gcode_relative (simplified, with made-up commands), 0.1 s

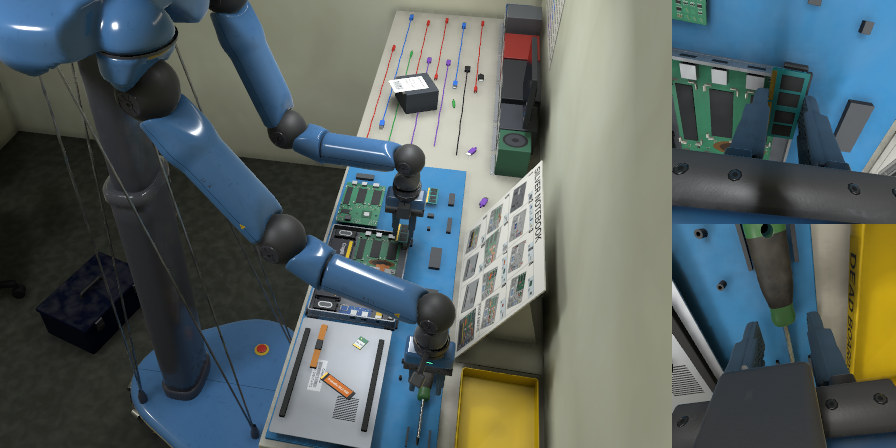R 623 -344 61, 0 0 -100, 100 -1 0, 42. L 521 110 60, 0 0 -100, 100 -1 0, 29. Base. Camera 618 -1194 1259, -15 73 -67, 98 19 -1

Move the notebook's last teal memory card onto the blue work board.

T2 G91 G1 X10.4 Y18.9 Z0.4 A0.0 B0.0 C0.0 S21.0
